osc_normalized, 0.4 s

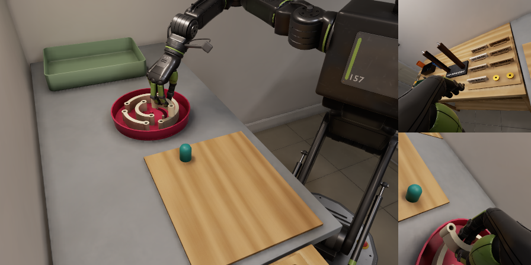R 321 -515 101, 1 0 -100, 100 -8 1, 8, tips 15 35 124, 24 57 126, 6 58 125, -10 43 56, -22 41 51. L 400 148 281, 0 1 -100, -100 0 0, 96, tips 15 12 123, 21 -106 124, 4 -106 125, -13 -107 122, -28 -104 102. Base. Camera 935 17 610, -66 -44 -62, -57 82 2

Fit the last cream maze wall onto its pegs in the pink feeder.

[-0.213, -0.208, -0.028, 0.003, -0.001, -0.459, 1.00, 0.000, 0.000, 0.000, 0.000, 0.000, 0.000, 0.000, 0.000, 0.000, 0.000, 0.000, 0.000, 0.000, 0.000, 0.000, -0.002, -0.001, 0.001, 0.000, 0.000, 0.000, -1.00, 0.000, 0.000, 0.000, 0.000, 0.000, 0.000, 0.000, 0.000, 0.000, 0.000, 0.000, 0.000, 0.000, 0.000, 0.000, 0.000, 0.000, 0.000]
